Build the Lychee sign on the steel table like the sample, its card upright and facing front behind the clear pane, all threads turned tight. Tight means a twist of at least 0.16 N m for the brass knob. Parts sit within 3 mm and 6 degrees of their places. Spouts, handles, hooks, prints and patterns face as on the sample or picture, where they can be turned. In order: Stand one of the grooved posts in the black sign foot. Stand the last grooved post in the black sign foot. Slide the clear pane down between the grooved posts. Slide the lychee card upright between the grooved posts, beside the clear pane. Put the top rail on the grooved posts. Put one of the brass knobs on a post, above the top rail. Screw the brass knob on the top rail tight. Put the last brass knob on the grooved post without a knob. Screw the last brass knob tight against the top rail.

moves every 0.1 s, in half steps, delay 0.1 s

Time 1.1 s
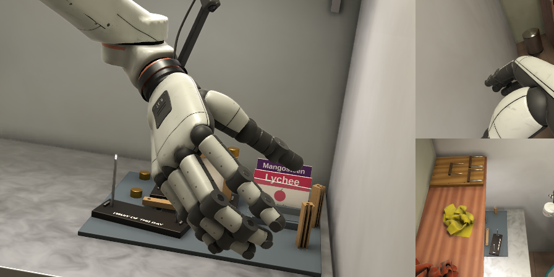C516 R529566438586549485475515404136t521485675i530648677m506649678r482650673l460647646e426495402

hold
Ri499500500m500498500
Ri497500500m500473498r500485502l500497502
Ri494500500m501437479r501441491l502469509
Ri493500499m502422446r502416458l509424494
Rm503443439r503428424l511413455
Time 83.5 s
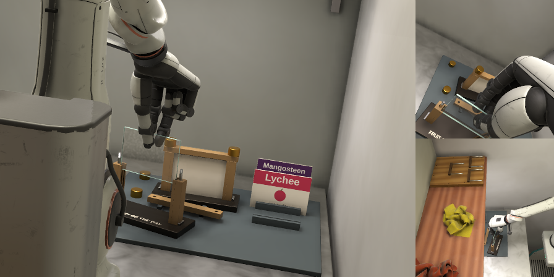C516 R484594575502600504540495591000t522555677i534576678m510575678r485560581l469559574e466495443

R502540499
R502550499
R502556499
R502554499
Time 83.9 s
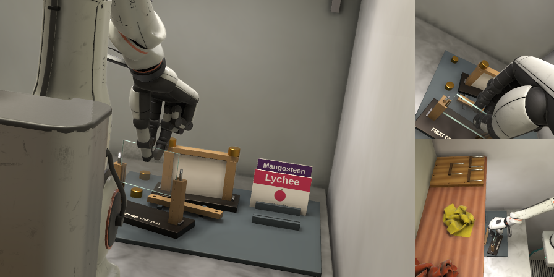C516 R484603575501600504540496591000t522555677i534576678m510575678r485560581l469559574e467495447

R501542497
R501530497502500499500
R500518500
R499514498t501506498i500498499m499497499
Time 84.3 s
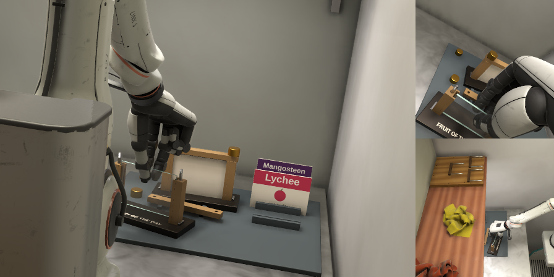C516 R484612575502600504540495591000t522555677i534576678m510575678r485560581l469559574e467495452

Rt500502500i500499500m500499500
R502500499t500499500i500501500m500501500
Rt500498500i500501500m500501500
Rt500498500i500502500m500502500
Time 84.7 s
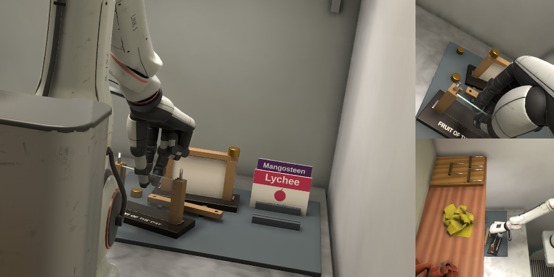C516 R484614575502600505540495591001t522554677i534577678m509576679r485560581l469559574e467495453

Rt500497500i500503500m500503500
Rt500495500i500506500m500507500r500499502l500499502
Rt500493500i500508500m500509500l501497504
Rt500495500r501496505l500499504
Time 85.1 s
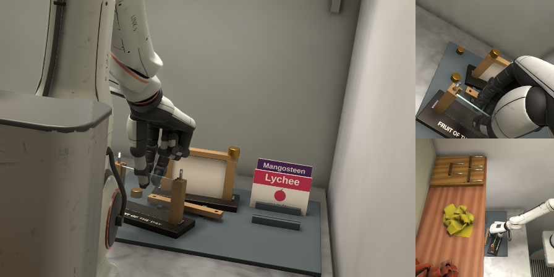C516 R484615575502600505540495591008t522551677i534580678m509580678r485560582l469559575e467495453

Rr500498508l502497505
Rl501498504
Rr500501505l501498504
Rr500500503
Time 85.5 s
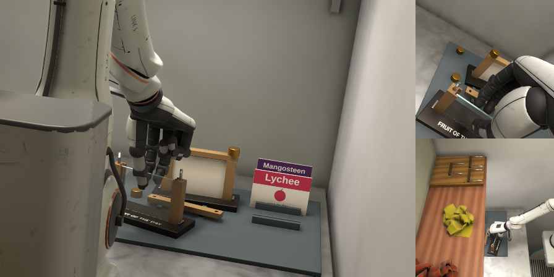C516 R484615575502600505540495591019t522546677i534586678m509587678r486556590l470555581e467495453

Rr500500503l501500502
Rl500501502
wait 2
R501488497
R501476497
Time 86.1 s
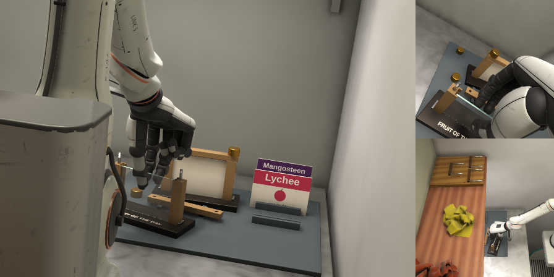C516 R484614575502600505540495591019t522546677i534586678m509587678r486557594l469555584e467495453

R502460499
R505450501500498500500
R518450508500496500500
R537454515500494500500
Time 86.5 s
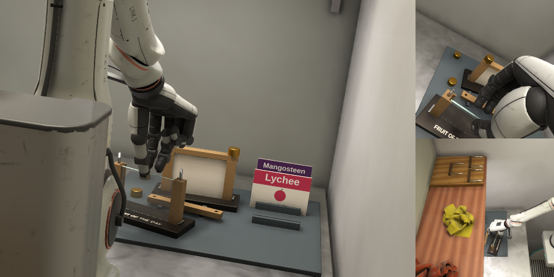C516 R485607575502600505540495592019t522546677i534586678m509587678r486557594l469555584e467495449

R561464529498492501500
R581470538498490501500
R592480541500490500500
R595486542502490499500
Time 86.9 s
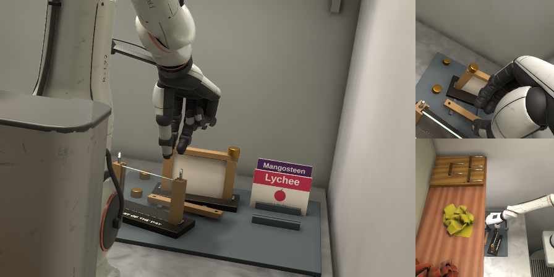C516 R497598581501600504534496594019t522546677i534586678m509587678r486557594l469555584e468495453

R597492542502490499500
R597496542502490499500
R595498542501490497500
R593502543501490497500
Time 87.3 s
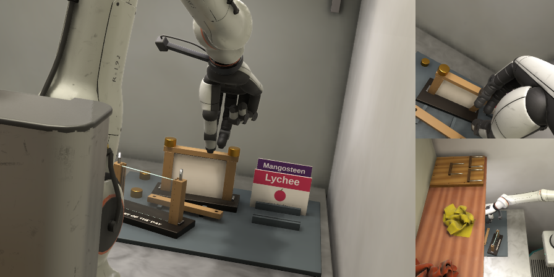C516 R518597591500600504527496596019t522546677i534586678m509587678r486557594l469555584e475497466

R596506543502490499500
R596508543502490499500
R593514543503490498500
R586522539503490498500
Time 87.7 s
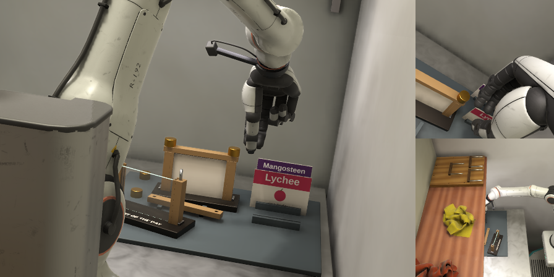C516 R538598601500600503519497598019t522546677i534586678m509587678r486557594l469555584e487504480

R570532531502492499500
R553536522501494497500
R528534511
R509524504502498499500
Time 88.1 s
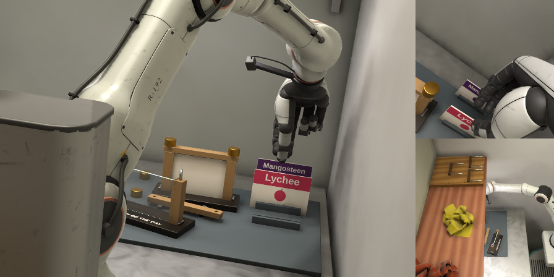C516 R555604608499600503512497599019t522546677i534586678m509587678r486557594l469555584e498513491

R500512500
hold
hold
hold
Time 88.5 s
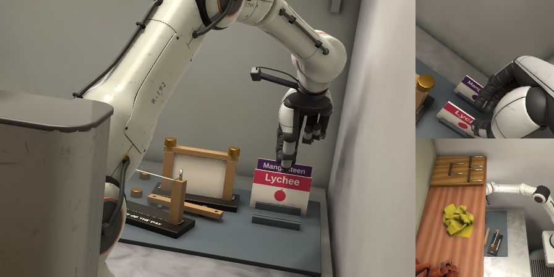C516 R556608609499600504511496599019t522546677i534586678m509587678r486557594l469555584e500515493

hold
hold
R496496498
hold
R496498498
